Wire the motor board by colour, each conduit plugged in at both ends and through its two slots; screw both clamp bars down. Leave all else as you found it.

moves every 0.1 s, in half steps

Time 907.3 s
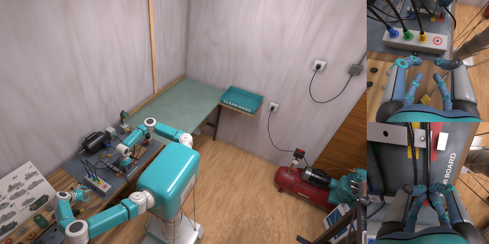C541 R404833498500600500532500405008t500489622i512500622m500511622r489500621e447772556 L355813434530571564584449518036t500525623i525500623m500476623r475500623e388757349

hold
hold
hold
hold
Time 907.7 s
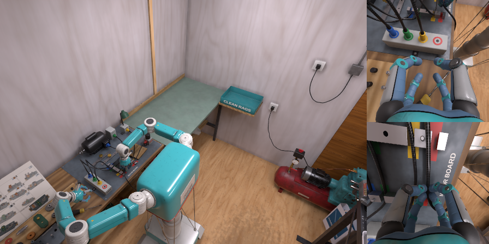C541 R404833498500600500532500405008t500489622i512500622m500511622r489500621e447772556 L355813434530571564584449518036t500525623i525500623m500476623r475500623e388757349

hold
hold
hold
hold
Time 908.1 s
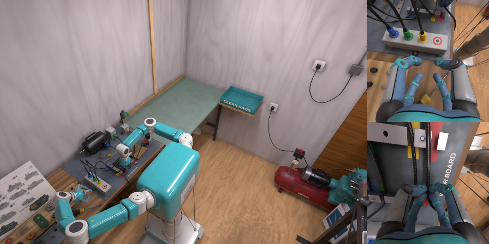C541 R404833498500600500532500405008t500489622i512500622m500511622r489500621e447772556 L355813434530571564584449518036t500525623i525500623m500476623r475500623e388757349

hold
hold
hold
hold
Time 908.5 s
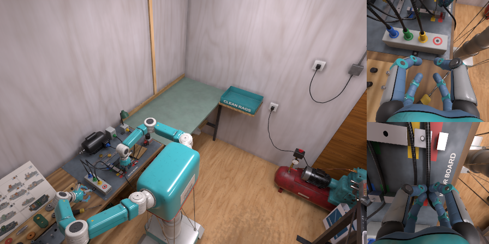C541 R404833498500600500532500405008t500489622i512500622m500511622r489500621e447772556 L355813434530571564584449518036t500525623i525500623m500476623r475500623e388757349

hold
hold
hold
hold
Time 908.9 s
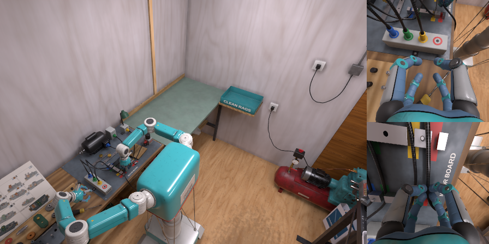C541 R404833498500600500532500405008t500489622i512500622m500511622r489500621e447772556 L355813434530571564584449518036t500525623i525500623m500476623r475500623e388757349

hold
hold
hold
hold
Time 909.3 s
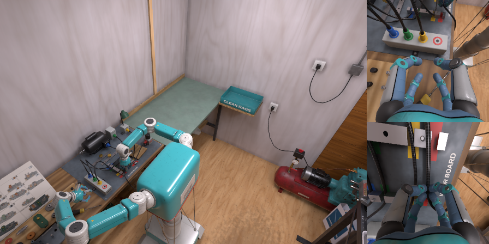C541 R404833498500600500532500405008t500489622i512500622m500511622r489500621e447772556 L355813434530571564584449518036t500525623i525500623m500476623r475500623e388757349

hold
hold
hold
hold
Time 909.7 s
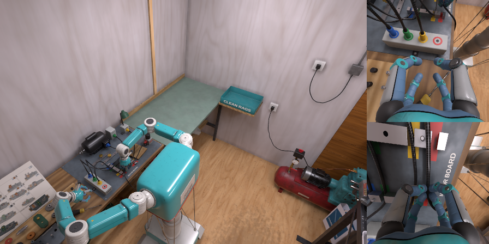C541 R404833498500600500532500405008t500489622i512500622m500511622r489500621e447772556 L355813434530571564584449518036t500525623i525500623m500476623r475500623e388757349

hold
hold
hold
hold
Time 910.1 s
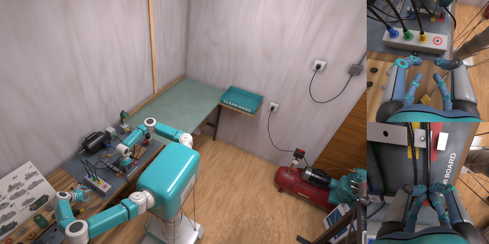C541 R404833498500600500532500405008t500489622i512500622m500511622r489500621e447772556 L355813434530571564584449518036t500525623i525500623m500476623r475500623e388757349

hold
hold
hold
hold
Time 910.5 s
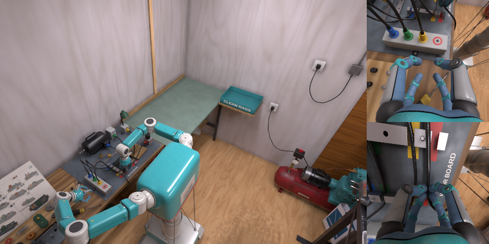C541 R404833498500600500532500405008t500489622i512500622m500511622r489500621e447772556 L355813434530571564584449518036t500525623i525500623m500476623r475500623e388757349

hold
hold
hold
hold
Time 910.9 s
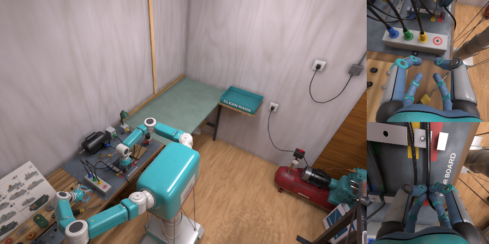C541 R404833498500600500532500405008t500489622i512500622m500511622r489500621e447772556 L355813434530571564584449518036t500525623i525500623m500476623r475500623e388757349

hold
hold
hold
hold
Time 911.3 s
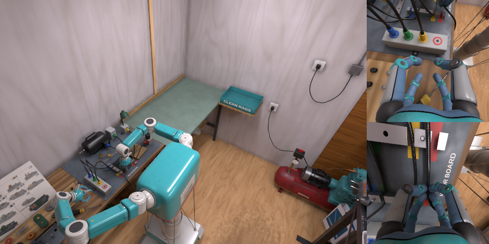C541 R404833498500600500532500405008t500489622i512500622m500511622r489500621e447772556 L355813434530571564584449518036t500525623i525500623m500476623r475500623e388757349

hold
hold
R501498502500514500500
R501498502500526500500
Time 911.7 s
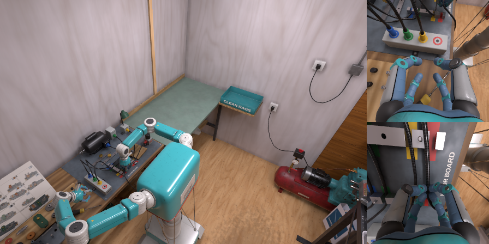C541 R404833498500600501526500403008t500489622i512500622m500511622r489500621e447772556 L355813434530571564584449518036t500525623i525500623m500476623r475500623e388757349

R502498503500530500500e501496502
R500498504498532501500
R499498503498530501500
R501498502500528500500
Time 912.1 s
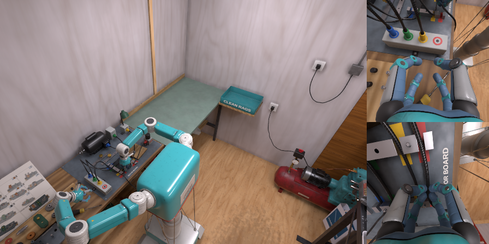C541 R404833499500600500503500400008t500489622i512500622m500511622r489500621e447772556 L355813434530571564584449518036t500525623i525500623m500476623r475500623e388758349

R501496502500518500500
R502496499500508500500
R502498499
hold
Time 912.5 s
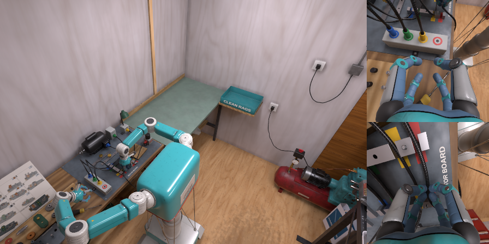C541 R404833499500600500497500400008t500489622i512500622m500511622r489500621e447772556 L355813434530571564584449518036t500525623i525500623m500476623r475500623e388758349

hold
hold
hold
hold
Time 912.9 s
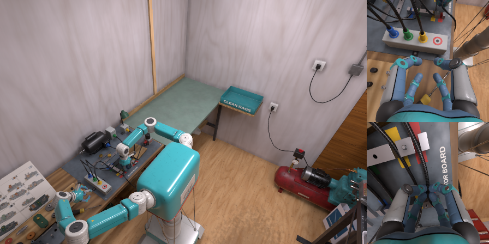C541 R404833499500600500497500400008t500489622i512500622m500511622r489500621e447772556 L355813434530571564584449518036t500525623i525500623m500476623r475500623e388758349

hold
hold
E502507
E510529
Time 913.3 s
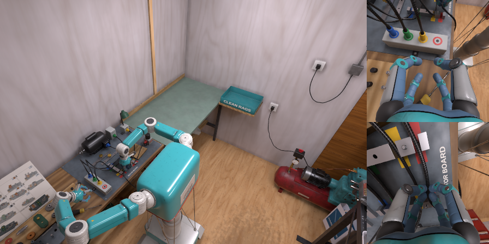C541 R404833499500600500497500400008t500489622i512500622m500511622r489500621e447772556 L355813434530571564584449518036t500525623i525500623m500476623r475500623e388758349

E519556
E525574
E524570
E516547
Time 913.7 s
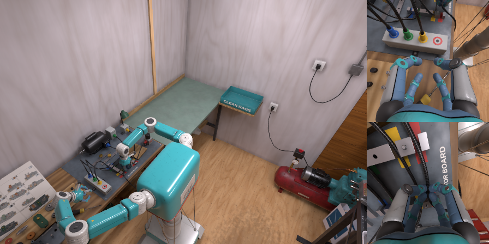C541 R404833499500600500497500400008t500489622i512500622m500511622r489500621e447772556 L355813434530571564584449518036t500525623i525500623m500476623r475500623e388758349

hold
hold
hold
hold
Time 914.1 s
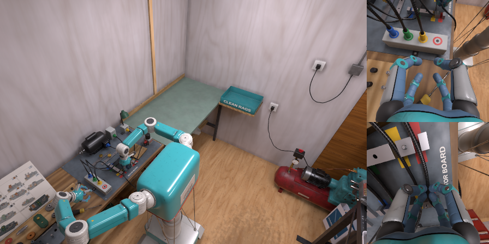C541 R404833499500600500497500400008t500489622i512500622m500511622r489500621e447772556 L355813434530571564584449518036t500525623i525500623m500476623r475500623e388758349

hold
hold
hold
hold
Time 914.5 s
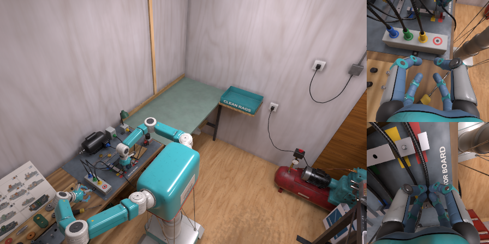C541 R404833499500600500497500400008t500489622i512500622m500511622r489500621e447772556 L355813434530571564584449518036t500525623i525500623m500476623r475500623e388758349

R503486501 L537492491502500499500t500503500i503500500m500497500r497500500
R503476503 L571488483504500498500
R505472502 L585484479507502497500
R507476501 L585486479511502495500
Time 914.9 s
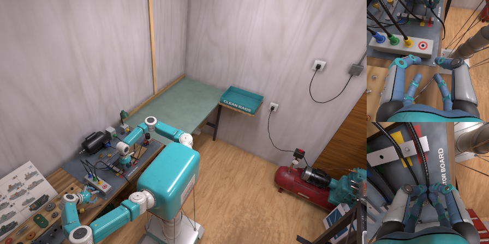C541 R404830500500600500497500400008t500489622i512500622m500511622r489500621e448770557 L368811432531569566584447516041t500527623i527500623m500473623r473500623e395756342

R508480503498498501500 L580492483513502495500
R510480502 L580498488512502493500
R512482502499498503500 L576508496512502493500
R512484502499498503500 L574520501515502494500
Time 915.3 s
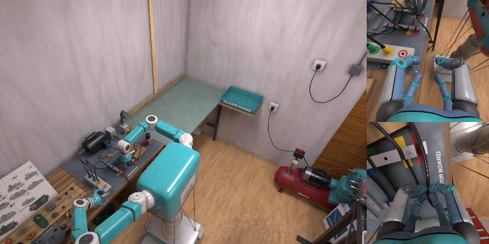C541 R406826500499600499498499400008t500489622i512500622m500511622r489500621e449768559 L387812430535560572581442509042t500528623i527500623m500473623r473500623e405755335

R512486502498496501500 L569532510515502494500
R513486501498496501500 L565540516513500495500
R513486501 L562548519513500495500
R513484501498498501500 L559552521513502495500
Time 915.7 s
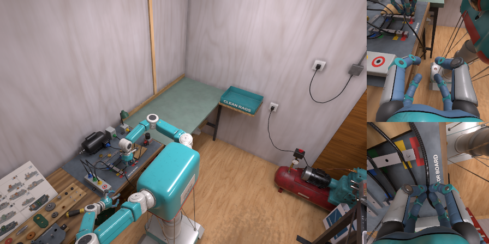C541 R408823500498600498501498400008t500489622i512500622m500511622r489500621e450767561 L399821433537552577579438503042t500528623i527500623m500473623r473500623e405756334

R513484501497496503500 L552556521512502493500
R513486501499496503500e508488509 L544558521513502495500e451530527
R512488502498498501500e507488506 L533550516511500495500e458534524
R509490501498498501500 L521542513507500497500e473548514
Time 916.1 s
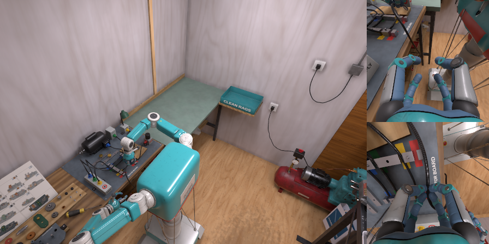C541 R411821501497600496503496400008t500489622i512500622m500511622r489500621e452765563 L409834438540542581575434497042t500528623i527500623m500473623r473500623e396763339

R508490499 L517540510507502497500e487562499
R508488499498498501500 L514546512510502498500e493578494
R509488501498496501500e505500507 L512556512510500498500e498590496
R512488502e506496508 L513564514509498496500e505596496
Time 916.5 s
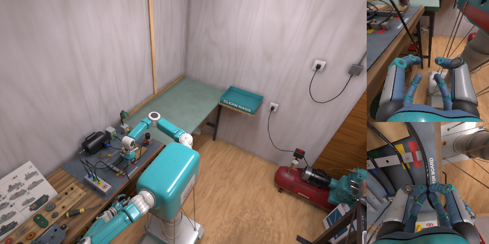C541 R412819501496600495505495400008t500489622i512500622m500511622r489500621e453764564 L412844440542536583574433492042t500528623i527500623m500473623r473500623e394780339

R513486501499498503500 L511572515511500495500e513608501
R513484501499496503500 L511578515513500495500e521612504
R513486501498496501500 L510582518512500493500e530614509
R513486501498496501500 L506582519511500495500e537612515
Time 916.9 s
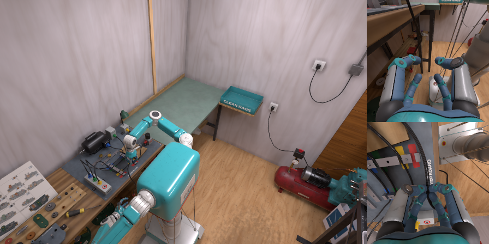C541 R415816501495600494508494400008t500489622i512500622m500511622r489500621e455763566 L414863445544525586571431485042t500528623i527500623m500473623r473500623e398804340

R513486501 L500580520509500496500e542606521
R513486501499498503500 L496578521507500497500e543598530
R513484501497496503500 L494576522504500498500e541586535
R512486502 L493568520e535570535
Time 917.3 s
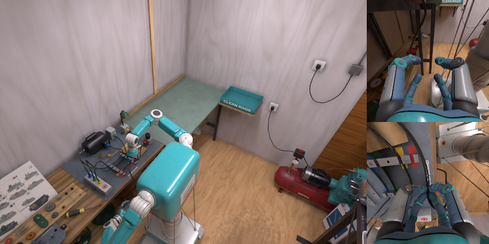C541 R418814501493600493510493401008t500489622i512500622m500511622r489500621e457762568 L413879449544520587569430481042t500528623i527500623m500473623r473500623e407826346

L497540512500500500500e523542523
L499514503e513516510
R502496499 Le505504502
hold
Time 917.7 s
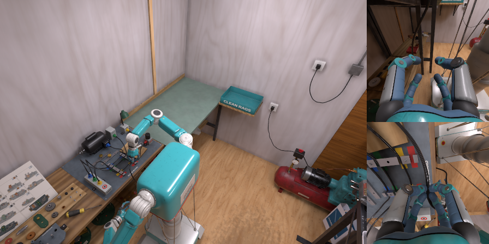C541 R418813501493599492511493401008t500489622i512500622m500511622r489500621e457761568 L412885450545520587569430481042t500528623i527500623m500473623r473500623e411832349

R502498499
hold
hold
hold
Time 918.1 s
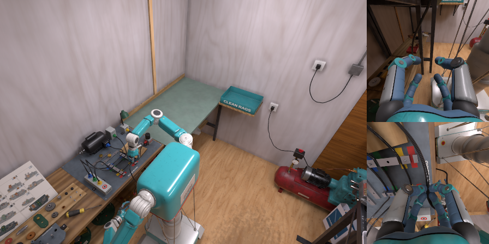C541 R418813501493599492511493401008t500489622i512500622m500511622r489500621e457761568 L412885450544520587569430481042t500528623i527500623m500473623r473500623e411831349

hold
hold
hold
hold
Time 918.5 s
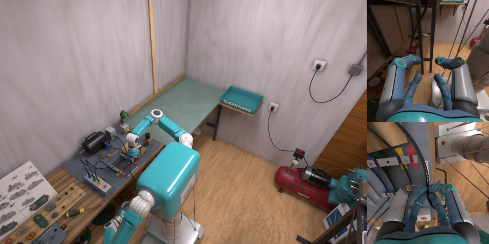C541 R418813501493599492511493401008t500489622i512500622m500511622r489500621e457761568 L412885450544520587569430481042t500528623i527500623m500473623r473500623e411831349

hold
hold
hold
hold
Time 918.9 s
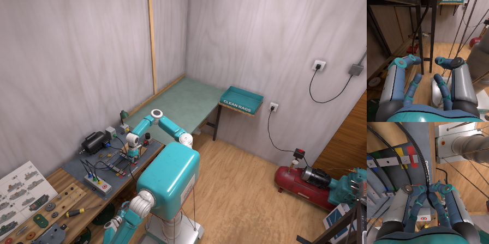C541 R418813501493599492511493401008t500489622i512500622m500511622r489500621e457761568 L412885450544520587569430481042t500528623i527500623m500473623r473500623e411831349

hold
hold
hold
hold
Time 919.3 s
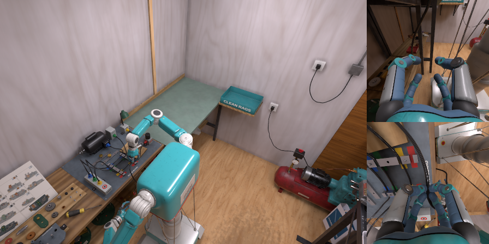C541 R418813501493599492511493401008t500489622i512500622m500511622r489500621e457761568 L412885450544520587569430481042t500528623i527500623m500473623r473500623e411831349

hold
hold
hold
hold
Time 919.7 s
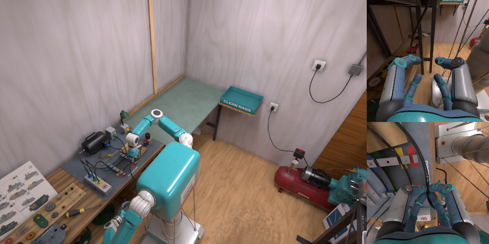C541 R418813501493599492511493401008t500489622i512500622m500511622r489500621e457761568 L412885450544520587569430481042t500528623i527500623m500473623r473500623e411831349

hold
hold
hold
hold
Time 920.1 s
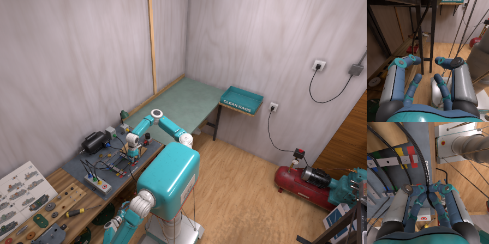C541 R418813501493599492511493401008t500489622i512500622m500511622r489500621e457761568 L412885450544520587569430481042t500528623i527500623m500473623r473500623e411831349

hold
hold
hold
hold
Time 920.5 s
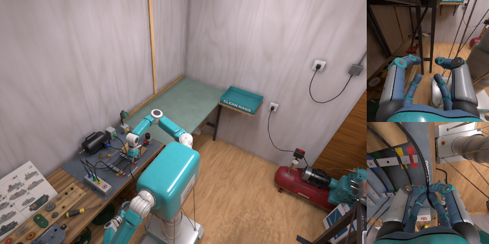C541 R418813501493599492511493401008t500489622i512500622m500511622r489500621e457761568 L412885450544520587569430481042t500528623i527500623m500473623r473500623e411831349

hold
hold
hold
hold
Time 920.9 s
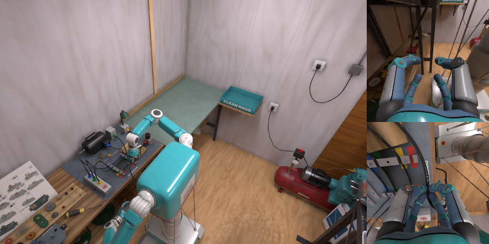C541 R418813501493599492511493401008t500489622i512500622m500511622r489500621e457761568 L412885450544520587569430481042t500528623i527500623m500473623r473500623e411831349

L500510520501500506500e507520517
L497524538504500514500e515538531
L497528545504500514500e516542539
L495524544502500514500e515536539
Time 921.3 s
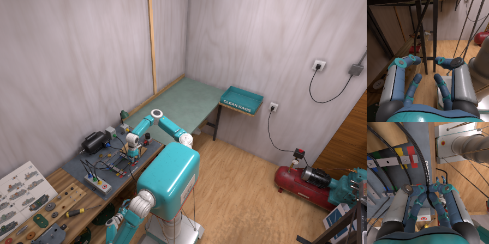C541 R418813501494599492511493401008t500489622i512500622m500511622r489500621e457761568 L412889457543522588574436479042t500528623i527500623m500473623r473500623e413838355

L493518544502500510500e513532540
L490512543501500506500e508528540
L486506543
L486502543
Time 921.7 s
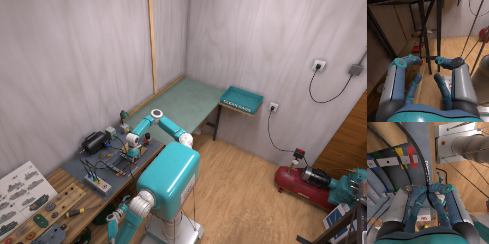C541 R418813501493599492511493401008t500489622i512500622m500511622r489500621e457761568 L409893468542523588577440479042t500528623i527500623m500473623r473500623e415844363

L487502540
L488500538
L490498524
L498498510501498502500
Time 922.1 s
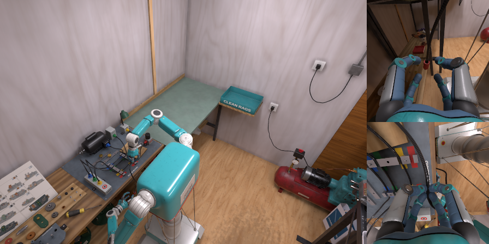C541 R418813501493599492511493401008t500489622i512500622m500511622r489500621e457761568 L406893475542523588577440479042t500528623i527500623m500473623r473500623e412845371

hold
L500496500
hold
hold
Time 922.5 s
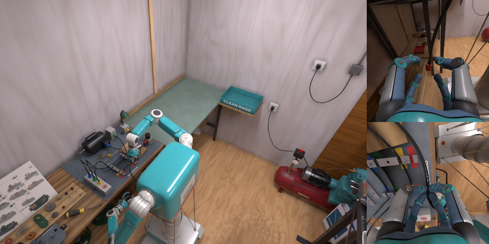C541 R418813501493599492511493401008t500489622i512500622m500511622r489500621e457761568 L406893475541523588578441479042t500528623i527500623m500473623r473500623e412845371

hold
hold
hold
hold
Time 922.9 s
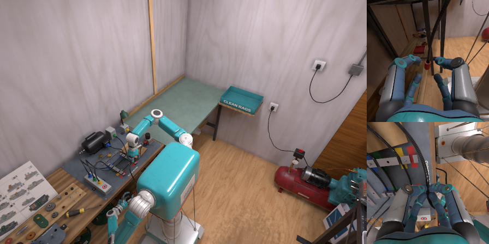C541 R418813501493599492511493401008t500489622i512500622m500511622r489500621e457761568 L406893475541523588578441479042t500528623i527500623m500473623r473500623e412845371

hold
hold
hold
hold
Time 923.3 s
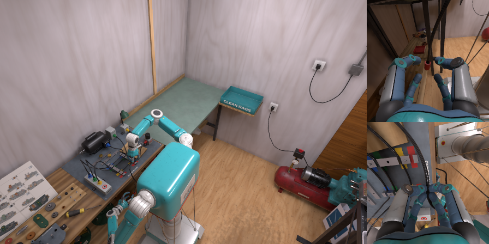C541 R418813501493599492511493401008t500489622i512500622m500511622r489500621e457761568 L406893475541523588578441479042t500528623i527500623m500473623r473500623e412845371

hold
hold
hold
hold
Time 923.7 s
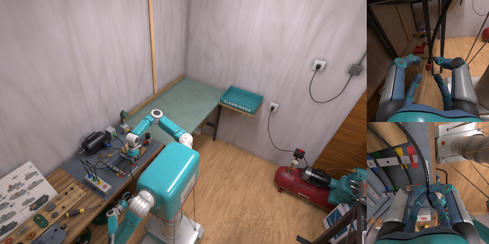C541 R418813501493599492511493401008t500489622i512500622m500511622r489500621e457761568 L406893475541523588578441479042t500528623i527500623m500473623r473500623e412845371

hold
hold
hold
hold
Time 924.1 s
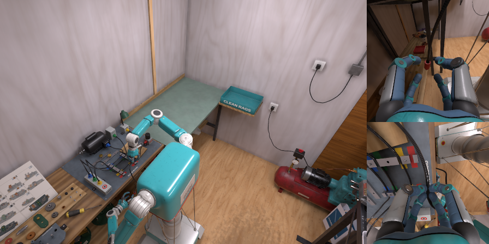C541 R418813501493599492511493401008t500489622i512500622m500511622r489500621e457761568 L406893475541523588578441479042t500528623i527500623m500473623r473500623e412845371

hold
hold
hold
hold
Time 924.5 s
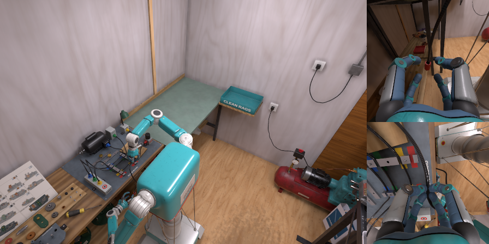C541 R418813501493599492511493401008t500489622i512500622m500511622r489500621e457761568 L406893475541523588578441479042t500528623i527500623m500473623r473500623e412845371

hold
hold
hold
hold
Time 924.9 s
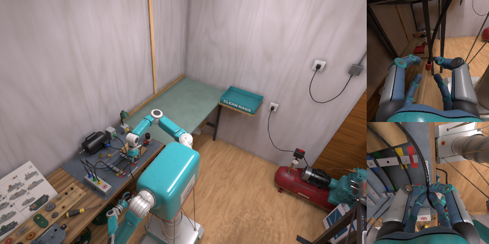C541 R418813501493599492511493401008t500489622i512500622m500511622r489500621e457761568 L406893475541523588578441479042t500528623i527500623m500473623r473500623e412845371

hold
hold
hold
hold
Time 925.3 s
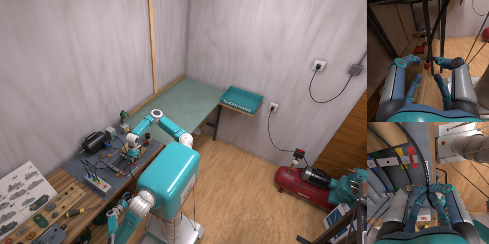C541 R418813501493599492511493401008t500489622i512500622m500511622r489500621e457761568 L406893475541523588578441479042t500528623i527500623m500473623r473500623e412845371

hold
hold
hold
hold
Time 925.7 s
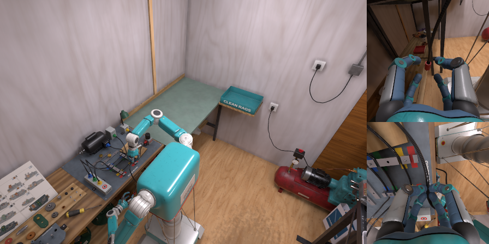C541 R418813501493599492511493401008t500489622i512500622m500511622r489500621e457761568 L406893475541523588578441479042t500528623i527500623m500473623r473500623e412845371

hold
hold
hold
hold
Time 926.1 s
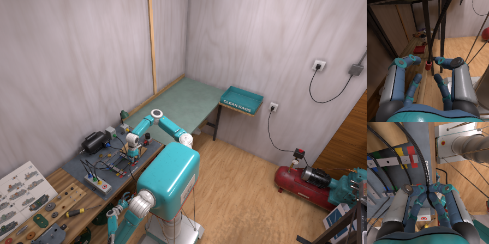C541 R418813501493599492511493401008t500489622i512500622m500511622r489500621e457761568 L406893475541523588578441479042t500528623i527500623m500473623r473500623e412845371

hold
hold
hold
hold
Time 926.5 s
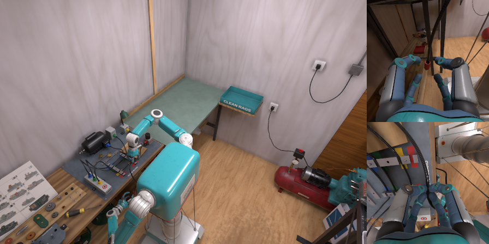C541 R418813501493599492511493401008t500489622i512500622m500511622r489500621e457761568 L406893475541523588578441479042t500528623i527500623m500473623r473500623e412845371

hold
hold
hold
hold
